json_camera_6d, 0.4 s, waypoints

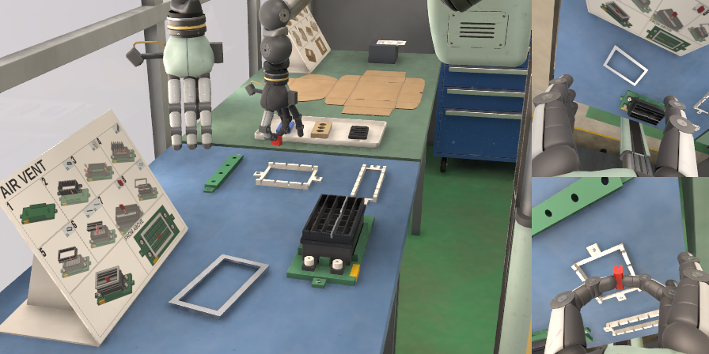R 28 -98 1784, 1 92 39, 56 -33 76, 6, tips 0 -14 129, 23 85 142, 0 10 131, -23 77 145. L -117 -85 1135, 2 93 38, -6 -37 93, 126, tips 0 76 145, 23 -74 147, 0 -74 147, -23 -74 147. Base. Camera 679, -2 -92 -38
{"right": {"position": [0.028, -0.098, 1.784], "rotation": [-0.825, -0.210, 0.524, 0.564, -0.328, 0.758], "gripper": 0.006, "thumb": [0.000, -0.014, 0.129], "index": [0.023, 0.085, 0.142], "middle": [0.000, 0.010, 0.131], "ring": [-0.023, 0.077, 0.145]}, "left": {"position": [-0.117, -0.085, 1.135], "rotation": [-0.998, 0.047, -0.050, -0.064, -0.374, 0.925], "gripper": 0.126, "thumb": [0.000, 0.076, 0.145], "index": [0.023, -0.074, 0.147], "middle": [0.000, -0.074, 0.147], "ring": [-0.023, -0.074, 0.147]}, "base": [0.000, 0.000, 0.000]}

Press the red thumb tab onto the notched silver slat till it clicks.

{"right": {"position": [0.072, -0.104, 1.735], "rotation": [-0.444, -0.338, 0.830, 0.896, -0.188, 0.403], "gripper": 0.000, "thumb": [0.000, 0.005, 0.115], "index": [0.023, 0.080, 0.144], "middle": [0.000, -0.019, 0.106], "ring": [-0.023, 0.078, 0.145]}, "left": {"position": [-0.118, -0.085, 1.136], "rotation": [-0.998, 0.047, -0.047, -0.061, -0.374, 0.925], "gripper": 0.126, "thumb": [0.000, 0.076, 0.145], "index": [0.023, -0.074, 0.147], "middle": [0.000, -0.074, 0.147], "ring": [-0.023, -0.074, 0.147]}, "base": [0.000, 0.000, -0.001]}
